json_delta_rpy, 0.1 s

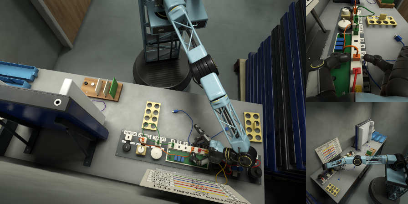R 888 5 66, -32 -77 -55, -92 38 1, 34, tips 0 -30 158, 30 123 158, 0 28 160, -30 125 157. Base. Camera 993 -209 1140, -36 3 -93, 15 99 -3

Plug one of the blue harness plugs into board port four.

{"arm": {"position": {"x": 0.1, "y": 1.9, "z": 6.8}, "rotation": {"roll": 1.3, "pitch": -0.4, "yaw": -0.4}}}
